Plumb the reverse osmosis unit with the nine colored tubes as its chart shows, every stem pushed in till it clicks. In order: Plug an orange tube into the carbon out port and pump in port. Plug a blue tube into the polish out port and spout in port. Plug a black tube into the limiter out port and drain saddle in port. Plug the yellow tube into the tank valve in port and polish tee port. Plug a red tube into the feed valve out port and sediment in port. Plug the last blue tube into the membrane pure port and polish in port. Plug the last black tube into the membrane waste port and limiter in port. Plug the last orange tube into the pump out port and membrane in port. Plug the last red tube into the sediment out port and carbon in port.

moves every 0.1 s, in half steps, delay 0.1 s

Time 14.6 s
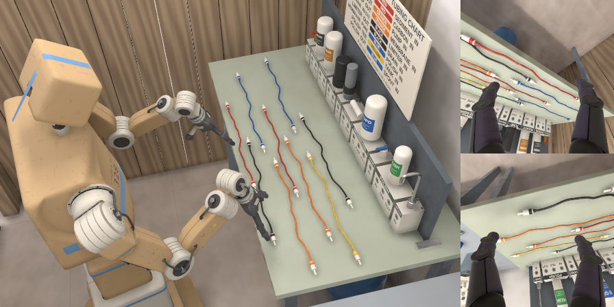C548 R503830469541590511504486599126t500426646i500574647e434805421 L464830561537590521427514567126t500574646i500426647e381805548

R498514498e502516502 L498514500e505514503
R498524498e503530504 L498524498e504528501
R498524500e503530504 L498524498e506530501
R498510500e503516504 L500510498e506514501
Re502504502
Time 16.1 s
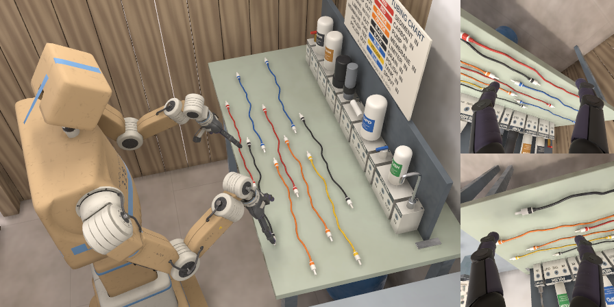C548 R509835470541590510506486599126t500426646i500574647e438810423 L473835563537590520429514569126t500574646i500426647e388810551

B535508483
B539508481
B541509480
B543509479
B543509478
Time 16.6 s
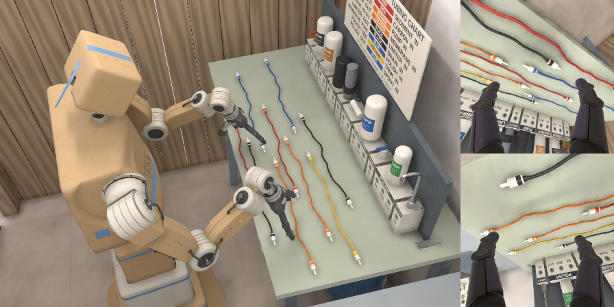C548 R526835472542591507513486598126t500426646i500574647e452810430 L496835568539590518433514573126t500574646i500426647e410810561

B543509478
B541509480
B538508482
B536508483
B530507485
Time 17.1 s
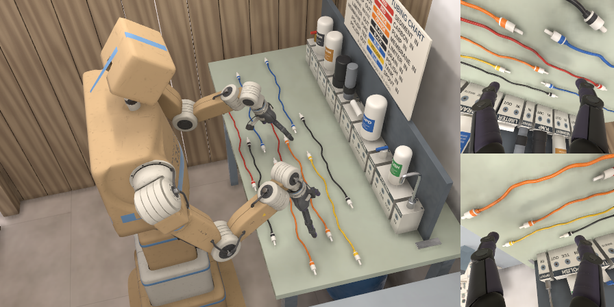C548 R545835473542590504521486597126t500426646i500574647e467811436 L522835570540590515439514578126t500574646i500426647e436810570

B525505487
B519504490
B512503494
B505501498
hold
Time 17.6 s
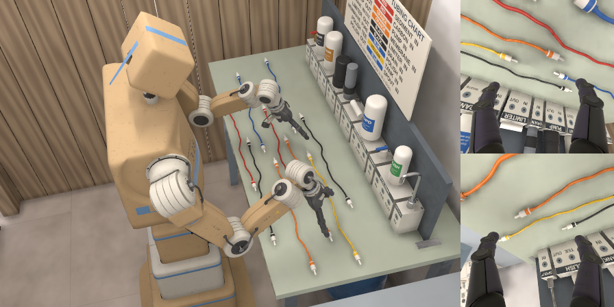C548 R554835473542591502524486596126t500426646i500574647e476811439 L535835571540591513442514580126t500574646i500426647e450810575

hold
hold
hold
R500500500500506500500t500509500i500491500 L498500500500492500500t500491500i500510500
R498502498500516500500t500512500i500488500 L496502501500484500500t500488500i500512500
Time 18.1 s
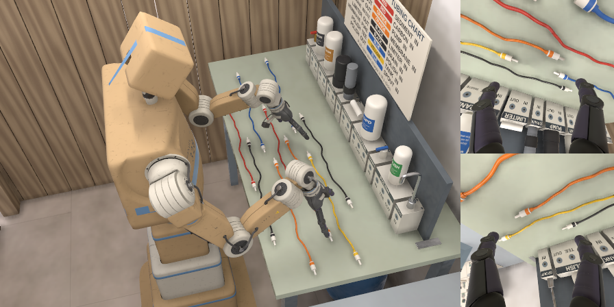C548 R554835472542591502525486596126t500426646i500573647e477811439 L535835571540590514442514580126t500574646i500427647e451810575

R497504496500524500500t500511500i500489500 L494506503500476500500t500489500i500511500
R499506496500530498500t500508499i500490499 L493508505500470498500t500492500i500511500
R499508494500532498500t500506500i500489500 L493508505500466498500t500494500i500511500
R499508494502532500500t500505500i500489500 L494506503500466500500t500495500i500511500
R499508496502532500500t500506500i500488500 L494508503500466500500t500494500i500511500
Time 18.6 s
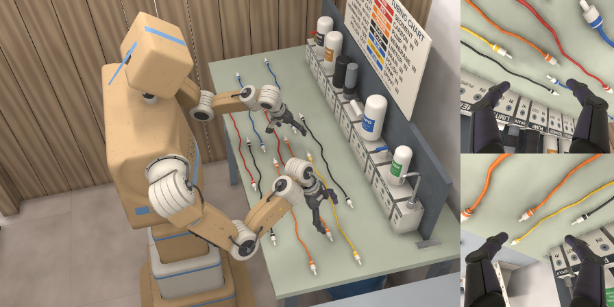C548 R554838471542590490549486586095t500442646i500554647e481808435 L534838572536590524423515562095t500558647i500446647e452809580

R499506496502532500500t500507500i500489496 L494508503500466500500t500493500i500511496
R499508496500532500500t500508500i500488491 L495508505500466500500t500492499i500511491
R499508496500532500500t500508500i500487485 L495506505500466498500t500492500i500513485
R499508496500532500500t500508497i500489488 L492508503500466500500t500492497i500511488
R499506496502534500500t500508494i500490493 L494508503500466500500t500492494i500511493
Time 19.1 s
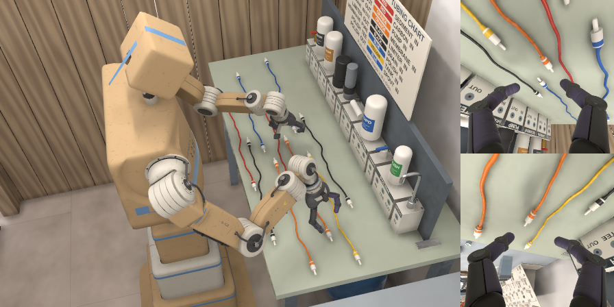C548 R554840470538590480571486569067t500452646i500536638e485805435 L533840573528590533408515536067t500547646i500464638e457805582

R499506496502534500500t500508490i500490497 L494508503500466500500t500492490i500510497
R499508496500532500500t500512487i500494499 L494506503500466498500t500488487i500506499
R501512496498532500500t500510490i500495500 L494510503500466500500t500490490i500505499
R499516494498532502500t500508494i500497500 L495516505499466504500t500492495i500503500
R501526496497528508500t500505498 L495528505499468510500t500495498
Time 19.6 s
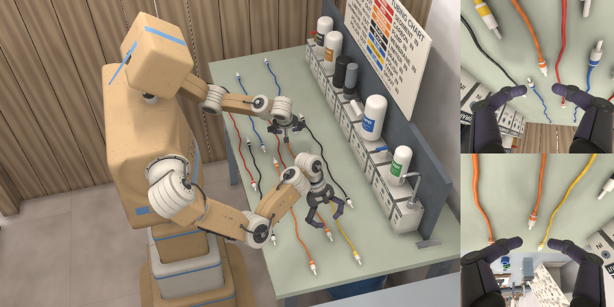C548 R555844468529590468590486541036t500470631i500523631e490801439 L531844574513590541401514501036t500530631i500477630e462802580

R501536496496526513500t500505500 L494534503498472514500t500495499
R500532498498520512500t500506500 L496532503498480512500t500494500
R496520499499514510500 L496522501499486508500
R496510499499508504500 L494510499499492504500
hold
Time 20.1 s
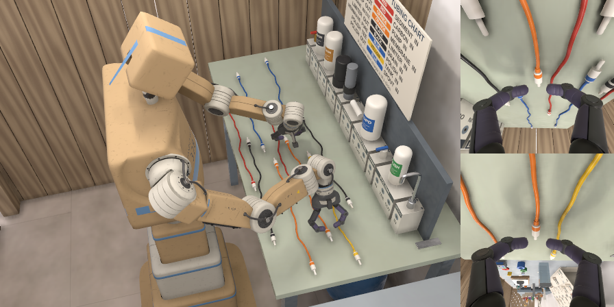C548 R555853467512591461597497522027t500478630i500521631e493796448 L530853575495591541402504480027t500522630i500479631e468797573

L496498501500500500500
L498496500
hold
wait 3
L498498502
hold
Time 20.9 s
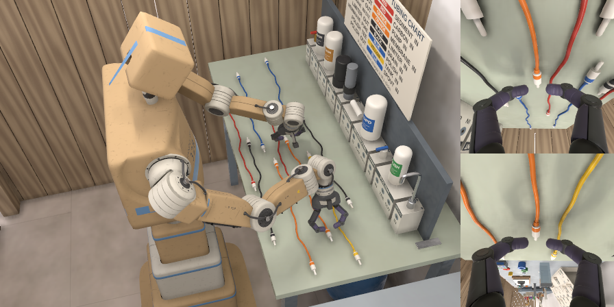C548 R555853467512591461598496522026t500478630i500521631e494795448 L530853575495591540402503480026t500521630i500479631e468797572

hold
hold
R498510500501500504500t500499500i500498499 L494510501500500502500t500501499i500502499
R498524500499500506500t500504498i500490496 L492524501499500504500t500496497i500509496
R500526502t500500499i500497499 L494526501499500504500t500500499i500503499
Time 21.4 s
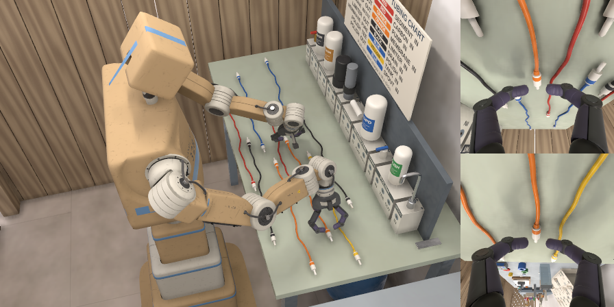C548 R555855467510591461598498522025t500478630i500520630e494795449 L530855575493591540402502479025t500522630i500480630e468797572

R498522500500500502500t500506497i500490496 L496522501t500494498i500509496
R498516498t500500501i500504502 L498514500t500500501i500500501
R498508498t500500502 L498508500t500500502i500496503
Ri500506503 Lt500502502i500494503
Rt500499501 Lt500502502
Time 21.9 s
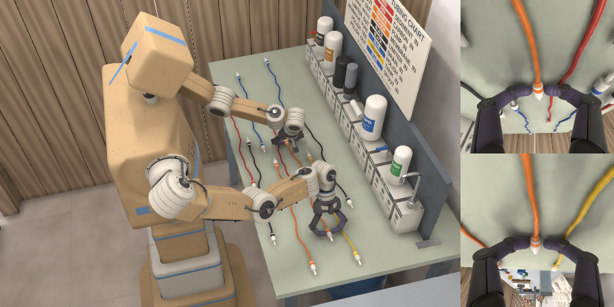C548 R555860468509591460598500522020t500481629i500517630e495792453 L530860576492591540402500479018t500518629i500483630e469796570

R496498499
hold
Rt500499501i500501501 Lt500503502
R496500499 Li500499501
R496504499
Ri500502501
Rt500499502i500502502
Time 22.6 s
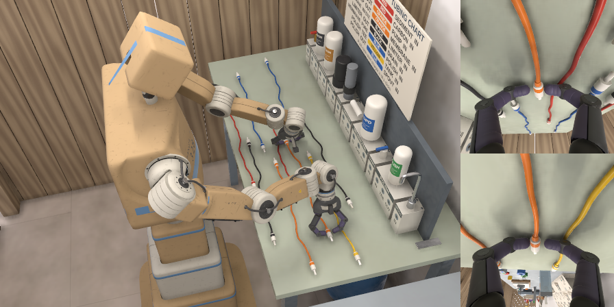C548 R555860468509591461598500522021t500481629i500518630e495792453 L530860576492591540402500480022t500519630i500481631e469796570

hold
Rt500498502
Rt500504502i500497502 Lt500496501i500505500
Rt500504501i500496501 Lt500495500
Ri500496501 Li500505500
Rt500503500i500495500 Lt500496500i500505500
Li500505500
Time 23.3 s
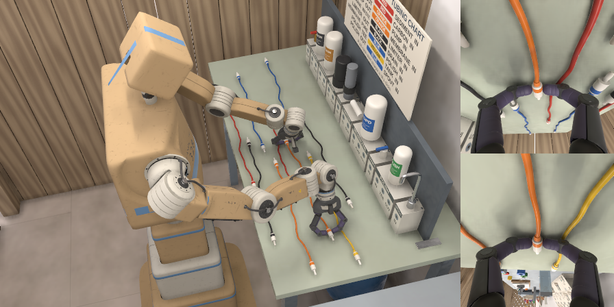C548 R555860468509592461598500522014t500485630i500515630e495792454 L530860575492591540402500480014t500516630i500485631e469796570

Rt500498500i500500501 Lt500501500i500501500
Rt500503498i500492496 Lt500495497i500510495
Rt500509495i500484491 L496502501t500489493i500517489
R493500497t500513493i500479487 L496498501t500485491i500522485
R493488497500498500500 L496486501
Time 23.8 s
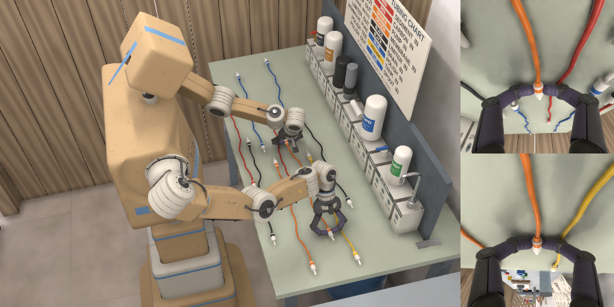C548 R556860468509592461598500522011t500486628i500513629e495792454 L530860576492591540402500480010t500515629i500489630e469796570

R493474497500496498500i500479488 L496472501501504496500
R494450499503490490500t500512493 L498448498502512488500t500487493i500519488
R492432501506482483500t500511494i500481489 L495432497501520482500t500489494i500516490
R492438503506474485500t500512493i500480487 L495438495502526484500t500488494i500518489
R495456507503468492500 L499456494501532490500t500487492i500520487
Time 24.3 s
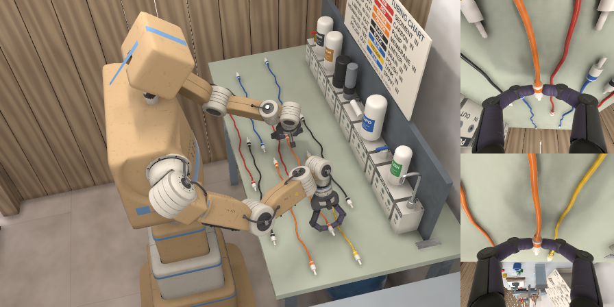C548 R555851468519591464595492530008t500487629i500512630e492798445 L530850575503591541401509488009t500514629i500489630e464800576

R497466508501466496500 L503468493499536496500t500486492i500521486
R499472508502466498500 L505474491500536498500t500487493i500519488
R497476510500464500500t500509495i500484491 L503476492500538500500t500491495i500514492
R497478510500464500500t500507496i500487492 L503478492500538500500t500493497i500511494
R496480513500462500500t500505497i500490494 L504482489500538500500t500493496
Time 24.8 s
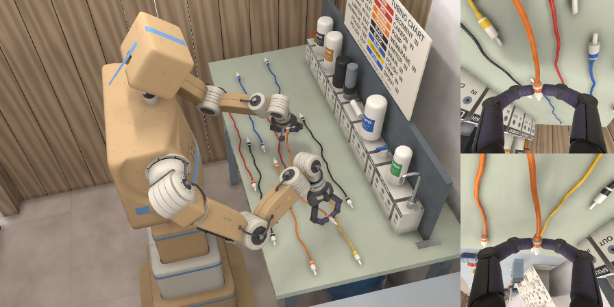C548 R555842471533591475580487558008t500487629i500512630e488803439 L532841573521591536403514521009t500514629i500489630e459804581

R496484517500462500500t500507496i500488493 L506486485502536500500t500494496i500510494
R499490520498464500500t500505497i500491495 L508490483502536502500
R499492522496466501500 L510492482502536502500
R498494525496464501500 L511494480502538502500
R498494525498464500500 L511494480502538502500
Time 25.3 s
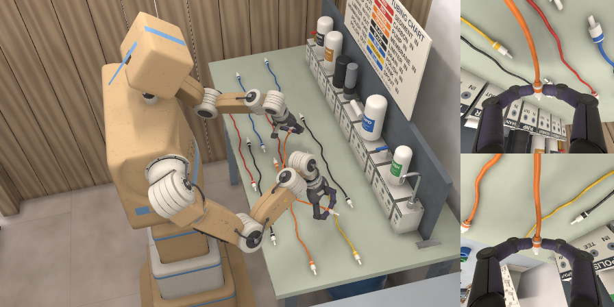C548 R555839476539591486555488582009t500486629i500512630e485805439 L534838569532591528417512554009t500514630i500489630e457806579

R498492525496464501500 L511494480502538502500
R498492525496462501500 L511494480504538501500
R498492525498464500500 L510494482504538501500
R498494525496464501500 L509494480502538502500
R499494524496464501500 L511494480502538502500
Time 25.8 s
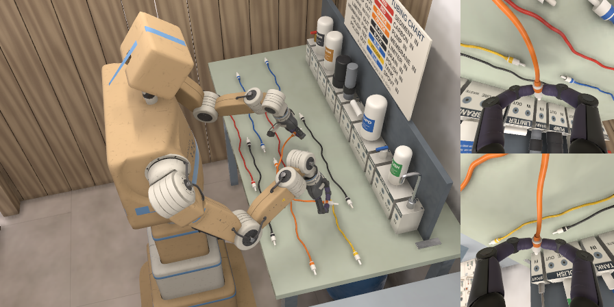C548 R555838483541591497527491596009t500486629i500512630e483806442 L538838564538590520438509578009t500514630i500489630e456807575

R499492522496466501500 L512494482503534504500
R499494518498470500500 L508494485502528502500
R498494512498478500500 L504496489502522500500
R497496507 L501496496502512500500
R498496502500498500500
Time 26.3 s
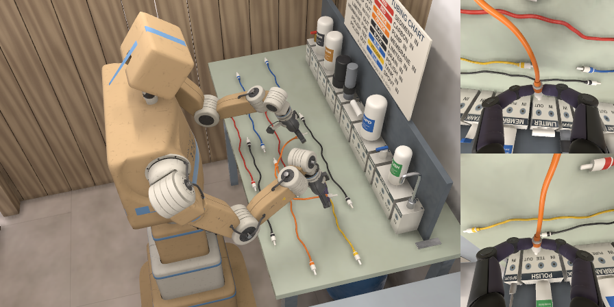C548 R555837489540591507495495600009t500486629i500512630e482806447 L541837559541591509467506594009t500514630i500489630e457807571

hold
hold
hold
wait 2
B501504500
B503512500
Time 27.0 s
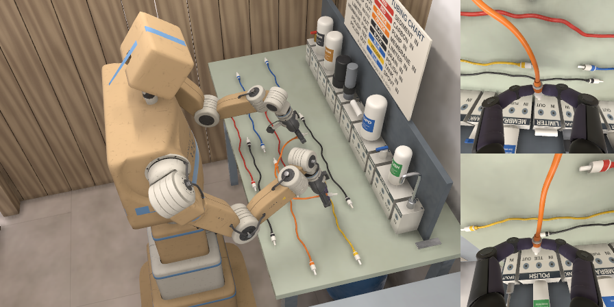C548 R555837490540591507494495600009t500486629i500512630e482806447 L542837559541591509469505595009t500514629i500489630e457807570

B505520499
B507527499
B509535500
B510542500
B512549499
